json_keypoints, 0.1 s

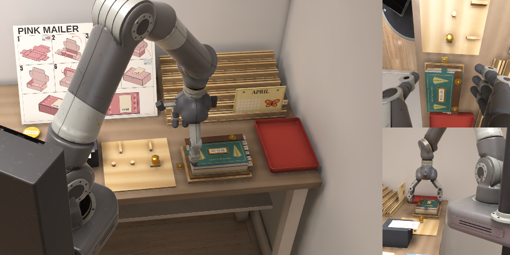R 500 -132 105, 0 1 -100, 83 55 1, 127, tips 0 -76 176, 30 74 178, 0 74 178, -30 74 178. Base. Camera -728 -589 1363, 69 26 -68, 40 -91 6
{"arm": {"points": [499.8, -133.0, 225.2, 438.7, -172.6, 104.7, 561.4, -91.5, 105.7], "thumb": [0.0, -76.4, 175.8], "index": [30.3, 74.2, 178.1], "middle": [0.0, 74.0, 178.4], "ring": [-30.3, 74.3, 178.1]}, "base": [0.0, 0.0, 0.000]}

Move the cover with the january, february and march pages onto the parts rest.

{"arm": {"points": [507.1, -146.1, 225.1, 445.7, -186.1, 104.6, 569.3, -104.5, 105.6], "thumb": [0.0, -76.8, 175.4], "index": [30.3, 74.6, 178.5], "middle": [0.0, 74.4, 178.3], "ring": [-30.3, 74.0, 178.3]}}
